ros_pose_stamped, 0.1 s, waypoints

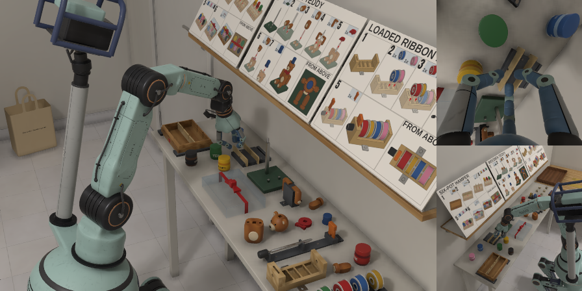R 530 167 77, 32 10 -94, 94 -12 31, 21, tips 0 -19 147, 16 9 147, -16 9 147. Base. Camera -404 -1370 1065, 43 76 -48, 87 -49 0
pose: {position: {x: 0.5303, y: 0.1675, z: 0.0775}, orientation: {x: 0.731, y: 0.661, z: 0.156, w: 0.071}}
gripper: {position: 0.0214}
thumb: {thumb_x: 0.0000, thumb_y: -0.0191, thumb_z: 0.1466}
index: {index_x: 0.0160, index_y: 0.0092, index_z: 0.1467}
middle: {middle_x: -0.0161, middle_y: 0.0092, middle_z: 0.1466}
base: {forward: 0.0000, left: 0.0000, turn_left: 0.000}

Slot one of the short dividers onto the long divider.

pose: {position: {x: 0.5423, y: 0.1400, z: 0.0635}, orientation: {x: 0.730, y: 0.660, z: 0.156, w: 0.084}}
gripper: {position: 0.0221}
thumb: {thumb_x: 0.0000, thumb_y: -0.0193, thumb_z: 0.1466}
index: {index_x: 0.0163, index_y: 0.0092, index_z: 0.1468}
middle: {middle_x: -0.0154, middle_y: 0.0096, middle_z: 0.1464}
base: {forward: -0.0002, left: 0.0001, turn_left: 0.000}
